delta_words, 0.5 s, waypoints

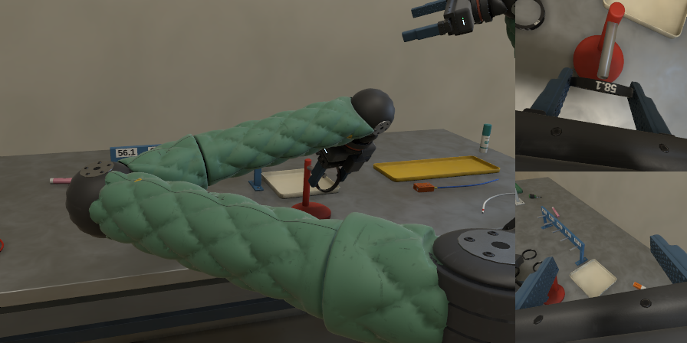R 336 57 1113, -83 30 48, 37 -37 86, 110. L 162 381 1018, -26 83 49, 88 0 47, 66. Camera 494, 1 34 94, 100 -2 0

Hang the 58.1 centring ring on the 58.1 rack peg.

R up 1 tipaway 0 L left 54 up 32 near 38 cw 3 close 10
